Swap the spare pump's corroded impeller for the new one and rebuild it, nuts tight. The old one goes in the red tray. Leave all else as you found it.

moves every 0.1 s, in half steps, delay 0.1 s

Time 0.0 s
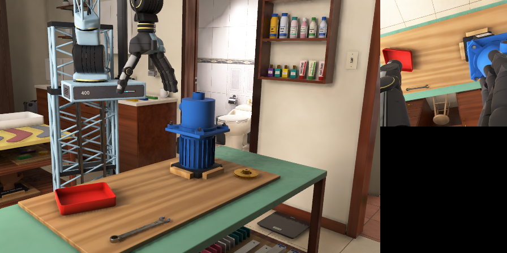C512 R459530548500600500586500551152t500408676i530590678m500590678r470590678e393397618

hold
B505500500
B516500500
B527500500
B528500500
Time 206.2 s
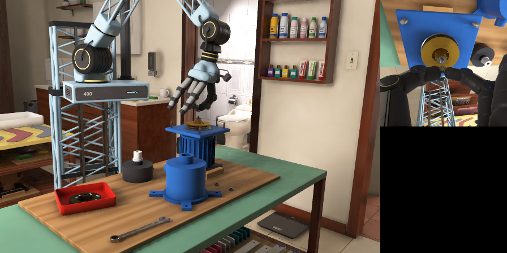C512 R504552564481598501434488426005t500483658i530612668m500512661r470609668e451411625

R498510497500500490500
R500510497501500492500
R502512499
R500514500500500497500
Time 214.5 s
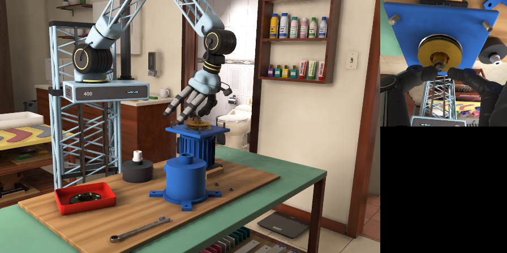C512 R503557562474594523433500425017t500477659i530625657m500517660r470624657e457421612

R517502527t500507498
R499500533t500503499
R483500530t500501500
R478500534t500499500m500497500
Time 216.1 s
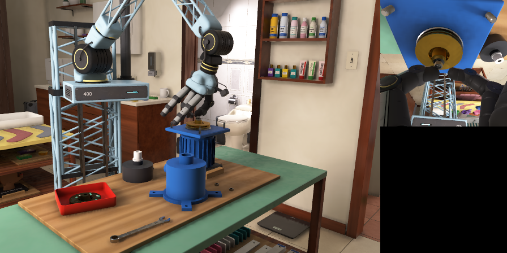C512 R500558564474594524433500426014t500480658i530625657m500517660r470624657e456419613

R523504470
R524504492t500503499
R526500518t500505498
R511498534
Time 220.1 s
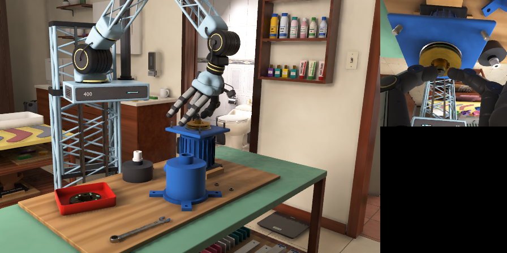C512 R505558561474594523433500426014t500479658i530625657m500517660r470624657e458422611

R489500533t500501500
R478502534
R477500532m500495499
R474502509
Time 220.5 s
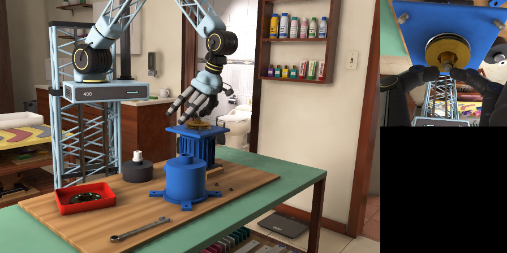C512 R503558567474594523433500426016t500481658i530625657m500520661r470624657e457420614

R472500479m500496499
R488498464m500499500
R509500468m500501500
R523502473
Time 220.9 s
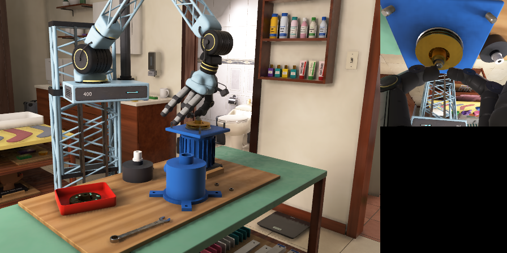C512 R500558564474594523433500426012t500480658i530625657m500516660r470624657e455419613

R526504468
R526504488
R525502517t500505497
R511500534
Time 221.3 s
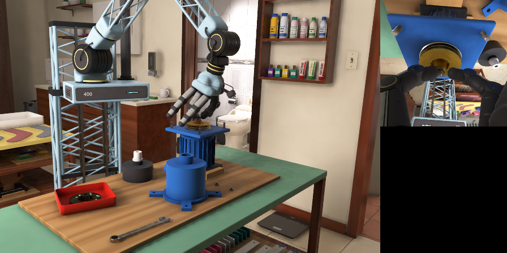C512 R505558561474594523433500426014t500479659i530625657m500517660r470624657e458422611

R491500532t500501499
R477500532
R476498535t500499501m500495499
R482494526m500494499
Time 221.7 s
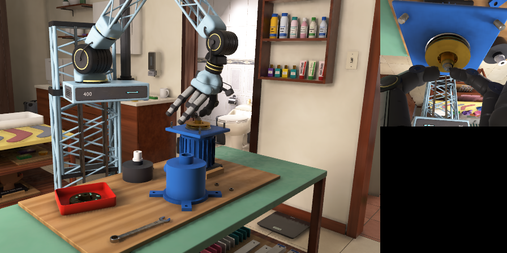C512 R503558567474594523433500426016t500481657i530625657m500520661r470624657e457420614

R486488511
R490488500m500499500
Rm500501500
hold
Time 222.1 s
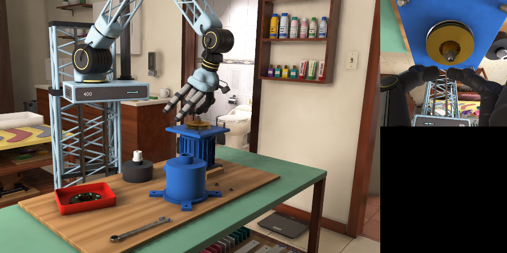C512 R501556570475594523433500426011t500481658i530625657m500515660r470624657e455417616

hold
R490508483
R485516466
R497514462
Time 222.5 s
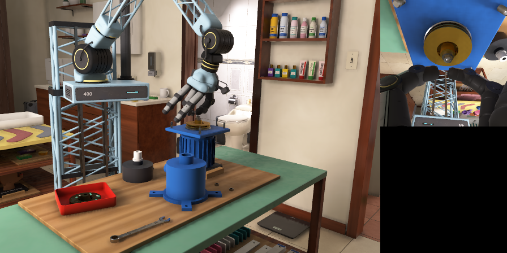C512 R500557568474594523433500425013t500481658i530625657m500517660r470624657e455417616

R515506469
R524500472
R529500466
R528502487t500505497
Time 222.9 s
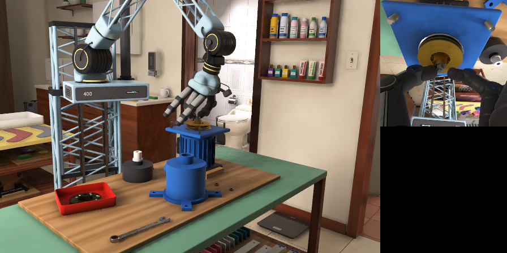C512 R503558562474594523434500425017t500476660i530625657m500517660r470624657e457421612

R523500518t500507496
R509498533
R491500532t500502499
R478502534
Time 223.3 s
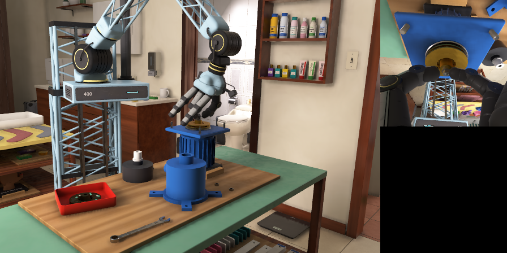C512 R506559564474594523433500425015t500482657i530625657m500520661r470624657e459422612

R477500532t500499501m500496500
R474502509m500495500
R472502479
R487500465m500499500
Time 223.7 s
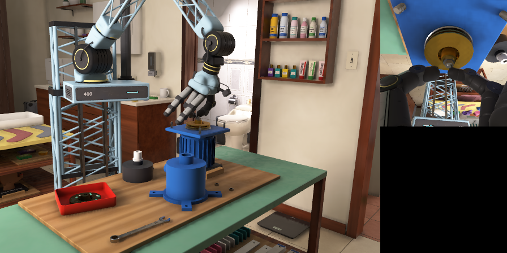C512 R501559568474594523433500425012t500481658i530625657m500516660r470624657e456419615

R512498469m500501500
R524500472
R529502466
R526502488t500505497
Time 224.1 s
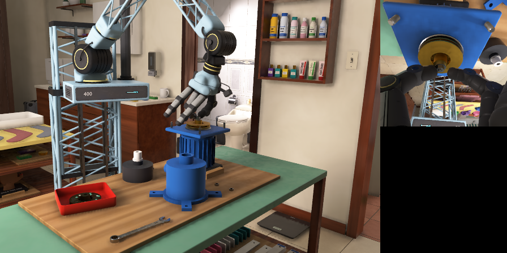C512 R503559562474594523434500425017t500476660i530625657m500517660r470624657e457421612

R523498518
R508498531t500505497
R491500532t500501499
R479502533
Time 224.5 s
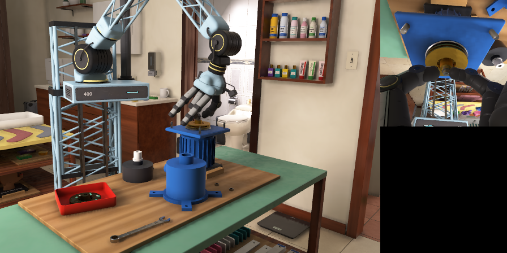C512 R506558564474594523433500425015t500481657i530625657m500520661r470624657e459422613

R479500536t500499501m500496500
R482496526
R486488511m500496499
R488488501m500499499
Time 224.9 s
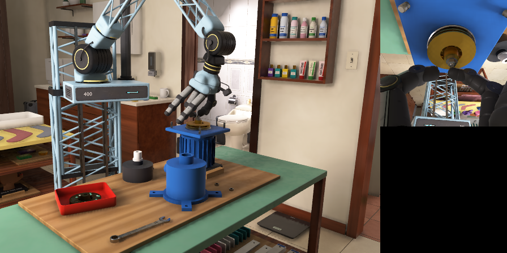C512 R502558570474594523433500426013t500481658i530625657m500517660r470624657e456418616

hold
Rm500501500
hold
R500496500t500498500m500503501
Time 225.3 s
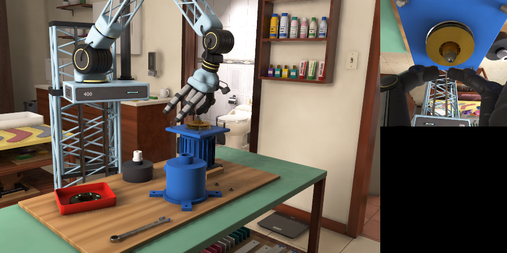C512 R501557570474594523433500426012t500481658i530625657m500516660r470624657e455417616

R500486500t500495500m500506501
R498476494500502500500
R491468467499510498500m500504500
R482472439498522497500
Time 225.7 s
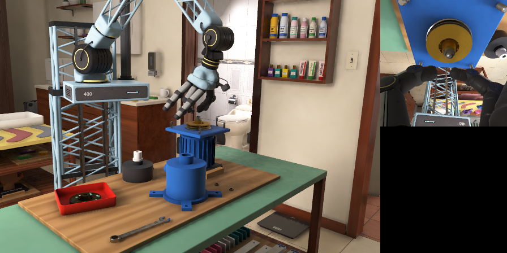C512 R501553569475594523432500426021t500477658i530625657m500522661r470624657e454416617

R473494413496530495500
R466520401494536495500
R466532393494538495500
R464534395494538495500
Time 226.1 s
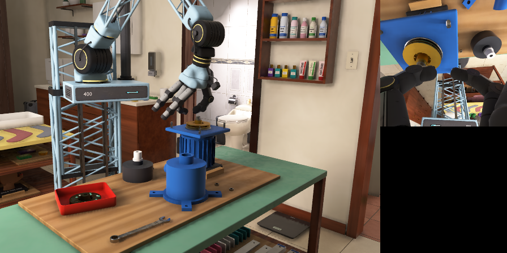C512 R495554551483595525418500443023t500476658i530625657m500522660r470624657e451418610

R464532395492536496500
R465532396492538496500
R467532395492538496500
R464534395490538497500e487536442
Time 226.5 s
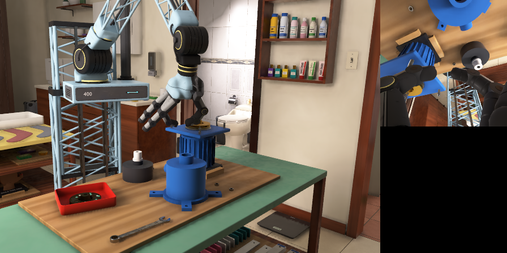C512 R488560529492597524405500468023t500476658i530625657m500522660r470624657e451425598

R465536396490536497500e488538444
R466538398490538497500
R468540399489538498500
R468542399490538500500
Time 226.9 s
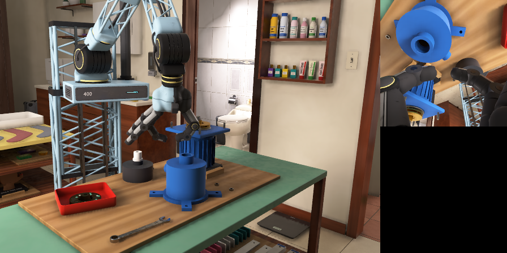C512 R481568507499598519400500495023t500476658i530625657m500522660r470624657e449434586

R469542401490538500500
R470546400490538500500
R470548403490538500500
R470550403490536500500
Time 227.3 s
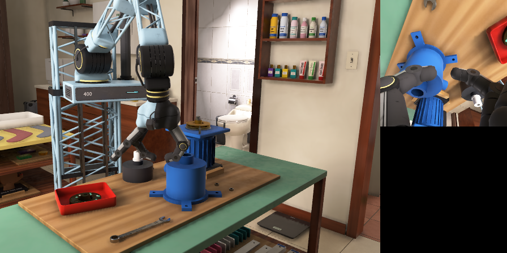C512 R475577486503599513402500522023t500476658i530625657m500522660r470624657e448446575

R472550401490536503500
R472550401490538503500
R473552403490538503500
R473550403490538503500
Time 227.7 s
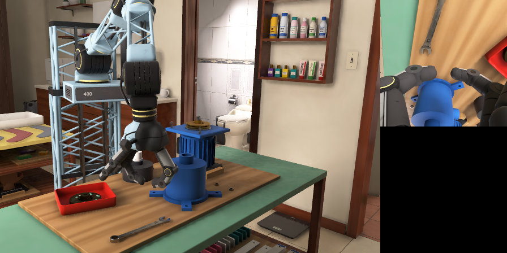C512 R468588466504600506412500547023t500476658i530625657m500522660r470624657e447462564

R474550405492536503500
R477546412492534503500
R481536434494526502500
R489520458494516502500
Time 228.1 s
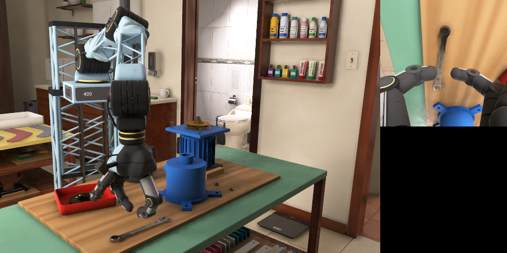C512 R463598447502600501427501568023t500476658i530625657m500522660r470624657e443483553

R496508481496508501500
hold
hold
hold
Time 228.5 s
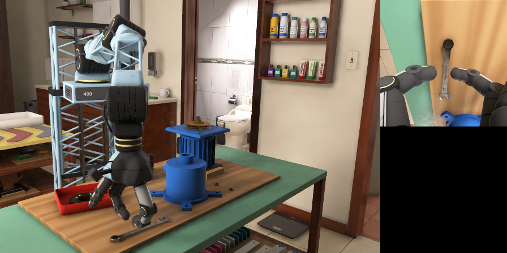C512 R461600443501600499430501572023t500476658i530625657m500522660r470624657e441490551

R500506503
R497514502
R494524505
R492530503
